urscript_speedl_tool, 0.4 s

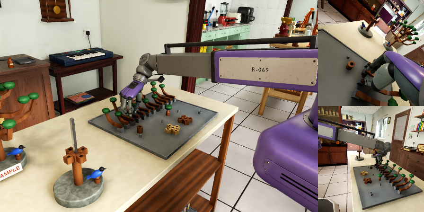R -92 459 914, -2 100 -6, -61 -6 -79, 18, tips 15 31 121, 23 64 123, 6 64 122, -9 31 78, -19 32 70. Base. Camera 531, 2 42 91, 100 -5 0

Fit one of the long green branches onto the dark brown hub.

speedl(in_tool([-0.020, -0.016, 0.017, 0.02, -0.02, -0.06]), a=5)
rq_move(200)
set_thumb([0.000, 0.000, 0.000])
set_index([0.000, 0.000, 0.000])
set_middle([0.000, 0.000, 0.000])
set_ring([0.000, 0.000, 0.000])
set_little([0.000, 0.000, 0.000])
set_base([0.000, 0.000, 0.000])
